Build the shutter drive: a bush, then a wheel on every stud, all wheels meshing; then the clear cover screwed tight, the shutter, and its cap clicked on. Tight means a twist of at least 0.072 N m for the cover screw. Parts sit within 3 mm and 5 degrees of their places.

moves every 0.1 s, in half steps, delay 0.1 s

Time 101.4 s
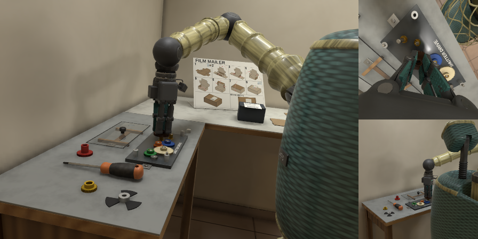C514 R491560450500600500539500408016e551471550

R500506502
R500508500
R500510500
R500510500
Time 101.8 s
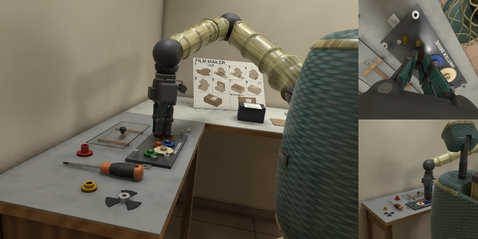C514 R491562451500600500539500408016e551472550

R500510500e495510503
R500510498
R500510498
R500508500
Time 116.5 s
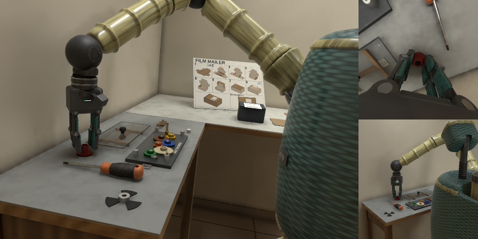C514 R442566417500600500418500443030e511450497

R500498500500500500470
hold
hold
hold
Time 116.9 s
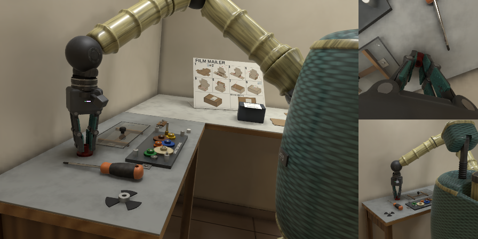C514 R442566417500600500418500443017e511450497

hold
hold
R500482500
R502462502
R509442507e528478514
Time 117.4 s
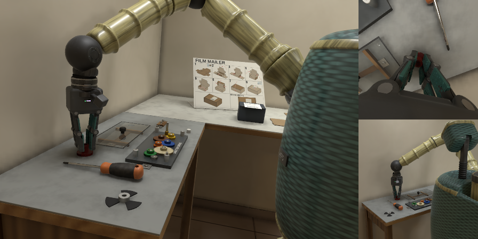C514 R441564417500600500418500443016e511449497

R520432515e539476526
R541446534e550476544
R559470553500498500500e558482559
R571490565500496498500e565490568
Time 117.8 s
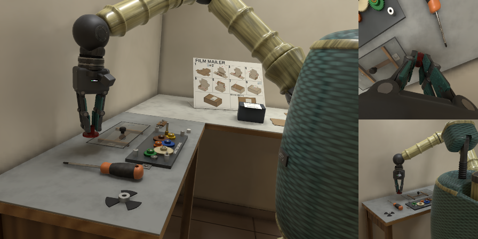C514 R446552421500600500418500443016e520444503

R575498568500496498500e569498571
R577500568e571502571
R579498570502498498500e574504571
R577500570502496498500e577510570
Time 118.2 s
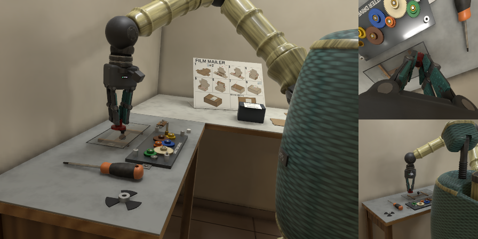C514 R462551435499600499419499441016e535443518

R577502568500496498500e581516570
R577500568500496498500e585522571
R577500570e587528571
R572500563e584532565
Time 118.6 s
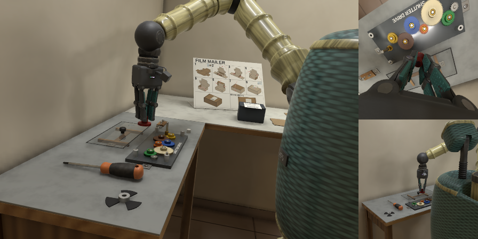C514 R477551449499600499420499439016e553447535

R565500556e578534558
R546500543
R532498529
R514498512
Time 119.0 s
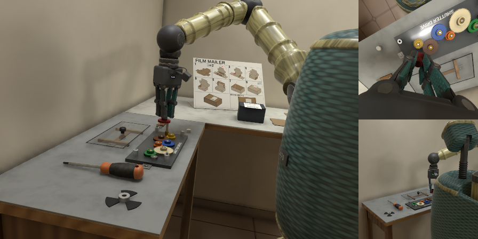C514 R493550463499600499421499439016e570454547

R504500503
hold
hold
hold
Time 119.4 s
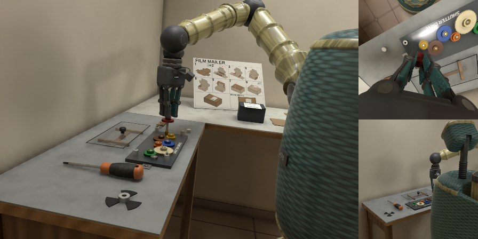C514 R495550465500600500421500439016e572455549

R498500500500496500500
R498504502
R498508502500496500500
R500510500
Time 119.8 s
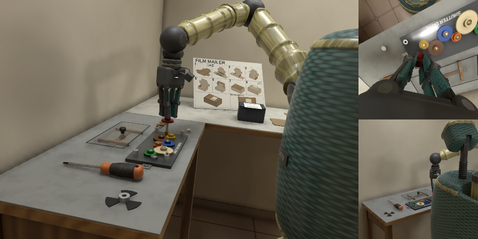C514 R494551465500600500422500437016e572455549

R500510498
R500510498
R500510500
R500510500
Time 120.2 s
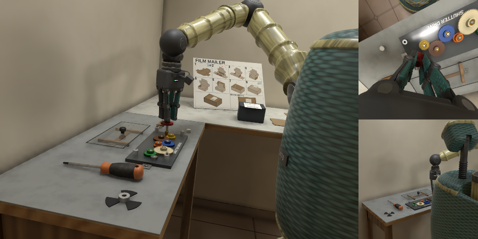C514 R494553465500600500423500437016e571456549

R500510500e495510505
R500510498
R500510498
R500510498
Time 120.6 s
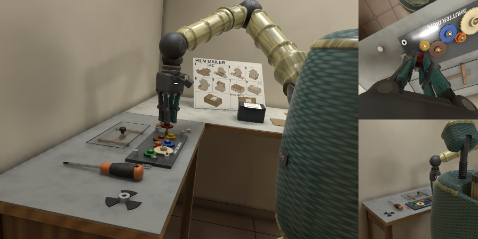C514 R494556465500600500423500437016e570457549

R500510500
R502510500
R502510500
R500510498
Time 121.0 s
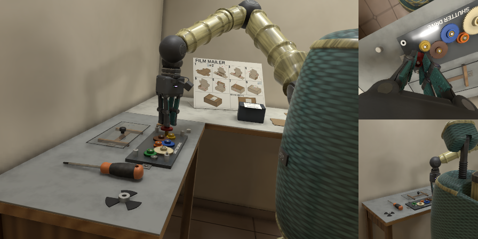C514 R494558465500600500423500437016e569457549

R500510498
R500512500
R500512500
R500510498
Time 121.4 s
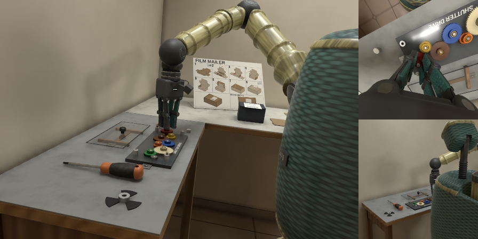C514 R494561465500600500423500437016e568457549

R500510498
R500508500
R500504500
hold
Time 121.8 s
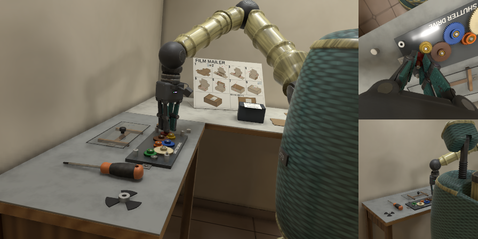C514 R494563465500600500423500437016e567458549

hold
R500502500500500500510
R500502500500500500508
hold
hold
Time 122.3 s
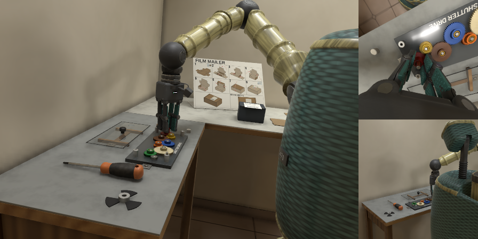C514 R494563465500600500423500437025e567458549

R500488498e505504505
R500470498
R492456497500498500514
R480446495500490500500
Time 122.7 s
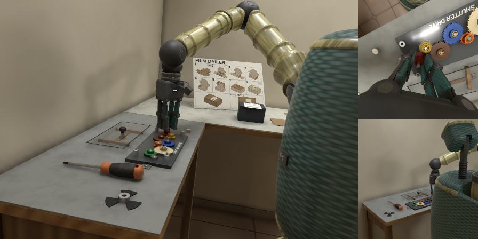C514 R494560465500600500423500437024e568458549

R467454493500480500500e489490490
R455470491500470500500e471496488
R449490489500466500500e458498484
R447498488500464500500e454500481
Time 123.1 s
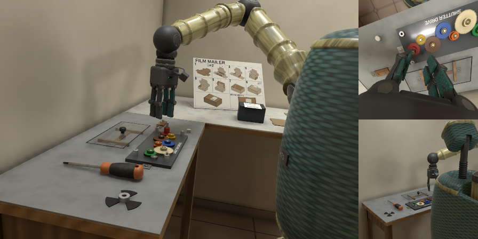C514 R488551464500600500432500426038e566455547

R445500488500464500500e454502481
R445500488500464500500e456504483
R445500488500462500500e454506483
R447498488500462502500
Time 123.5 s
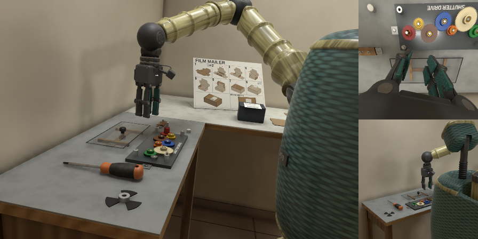C514 R476551462500600500455500411038e556455543

R443500488500468502500
R439500487500476500500
R445508488500484500500e456506480
R465518493
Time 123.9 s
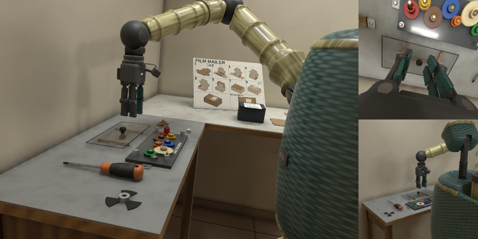C514 R463550459501600500478500402038e546456538

R486520498
hold
hold
R500498500
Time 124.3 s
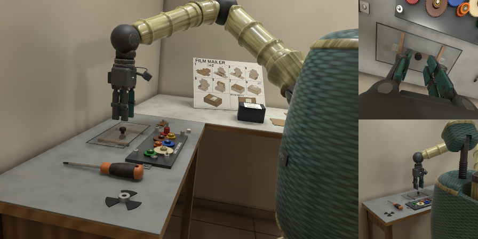C514 R458554458500600500481500402038e541457536

R500500500
hold
hold
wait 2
R500512500500500500492
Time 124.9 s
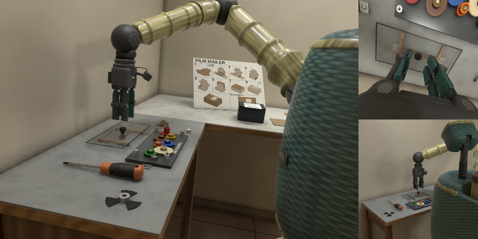C514 R458554458500600500481500402038e541457536

R500526500
R500536500
R500540500e487518504
R502536500
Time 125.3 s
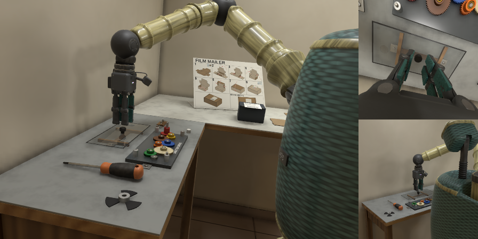C514 R458559458500600500481500402030e540458536

R500528500
R500512498
hold
hold
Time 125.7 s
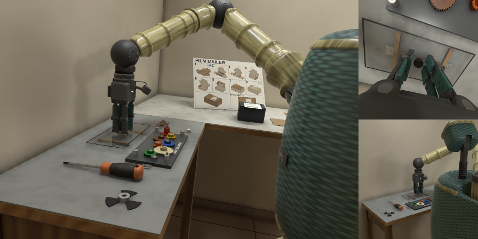C514 R458565458500600500481500402030e538461536

R500500500500500500470
hold
hold
hold
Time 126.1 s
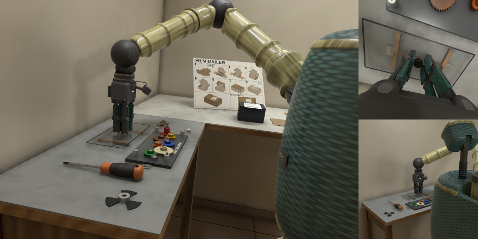C514 R458565458500600500481500402023e538461536

hold
hold
R500484498
R500466498
R507450497e520486503
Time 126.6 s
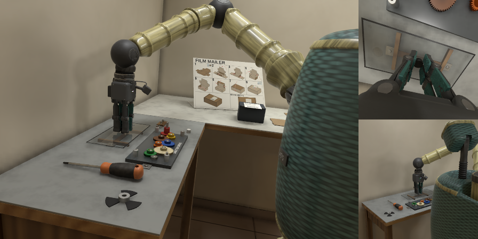C514 R458564458500600500481500402019e538460536

R513442492e523484505
R527452484
R542464476
R559480466
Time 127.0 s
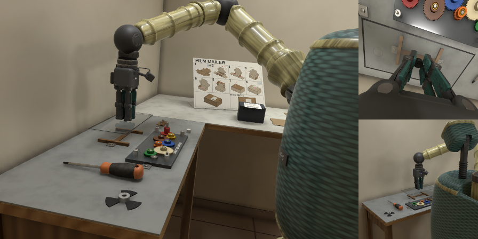C514 R462553457500600500481500402019e543456536

R571492460e522488503
R579498457e520490503
R581500457e518486501
R573498458e515484496
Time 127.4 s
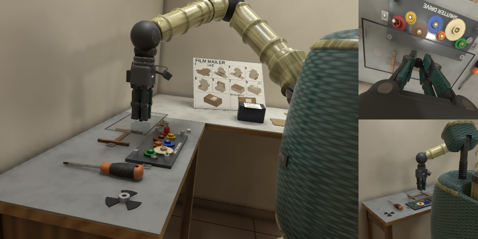C514 R474551450499600500481500402019e548453537

R562500463e511486494
R544504474e507490495
R529504484e502494498
R513504492
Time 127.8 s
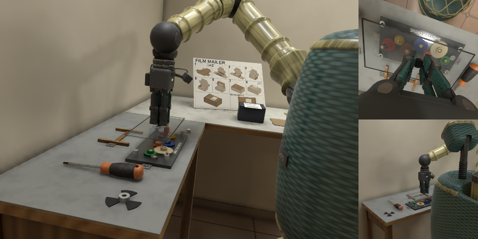C514 R490551441500600500481500402019e551449535

hold
hold
R500498500
hold
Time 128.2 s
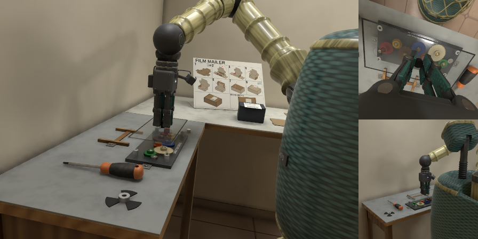C514 R492552440500600500481500402019e550449535

R500500500502500502500
R500504502501500504500
R500506500
R500508500
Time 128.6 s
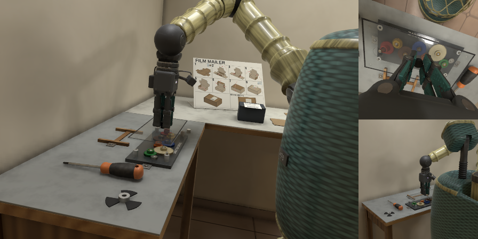C514 R492552440499600501481500402019e551449535

R500510500
R500510500
R502510498
R502510498
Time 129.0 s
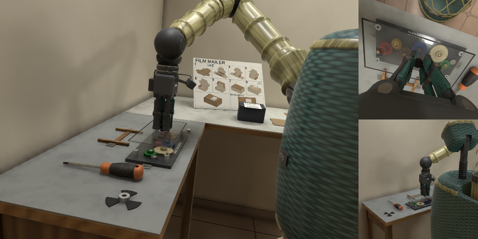C514 R492555441498600501481500402019e550449535

R500510500
R500510500
R500510500
R500510498
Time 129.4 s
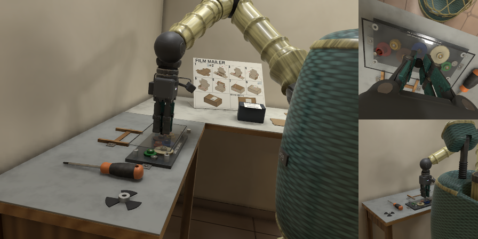C514 R492557441498600500481500402019e549450535

R500510498
R500510500e492508501
R500510500
R500512502
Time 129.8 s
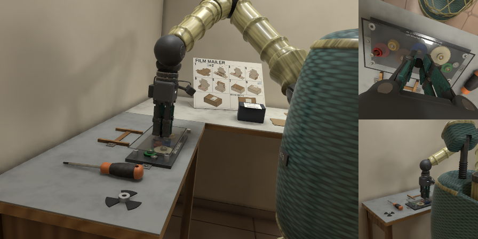C514 R492560440498600501481500402018e547450534

hold
R500498500500500500500
hold
hold
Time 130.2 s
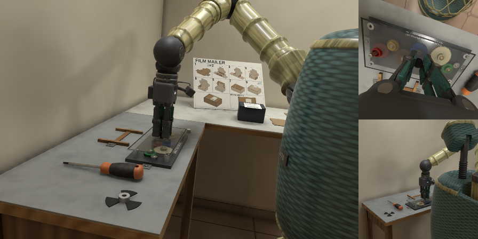C514 R492560440499600500481500402018e547451535

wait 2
R502498500502500500500
R502500500502500500510
R502500502502500500509
hold
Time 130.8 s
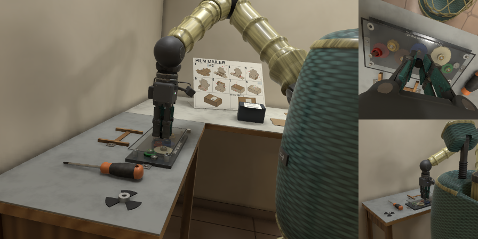C514 R492560440498600500481500402018e547451534

hold
hold
hold
hold
hold
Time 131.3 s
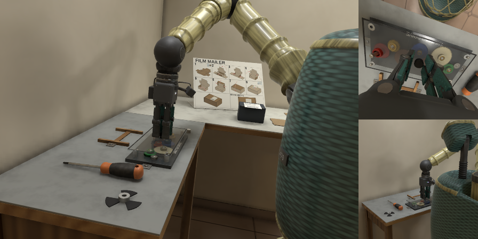C514 R492560441498600501481500402028e547451534

R498498498
R500482498
R500464502
R500456516500494500500
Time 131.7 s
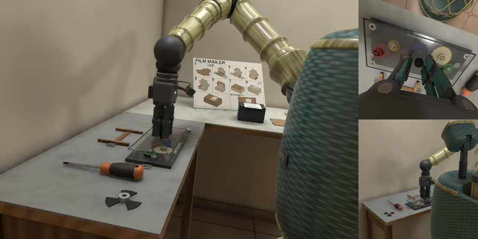C514 R492559441498600501481501402028e548450534

R499460536500482500500e543522541
R498474558498456498500e548550562
R495492574498428498500e547568567
R493500576500416500500e545574565
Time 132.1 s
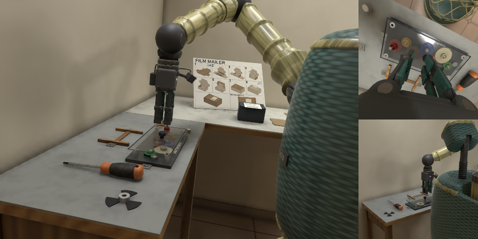C514 R492550448499600500498500400028e557455543

R496502572502414500500e544572559
R496500572502412498500e543570553
R495500574502412498500
R495500574502414498500
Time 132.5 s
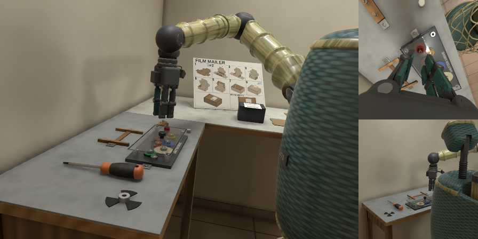C514 R490550465499600499559500419028e567471556

R496500572502412500500
R496500572502412500500e540568534
R495500576502416498500e536572531
R495502578502424498500e539562526
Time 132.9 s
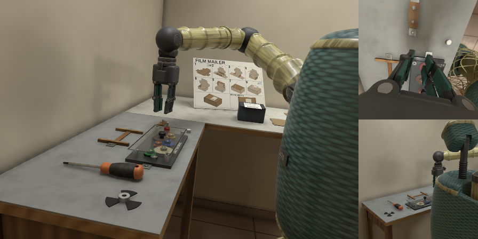C514 R489550481499600499596500472028e577485564

R494506570502450500500
R495512560502476500500
R496526538502492500500
R498534514
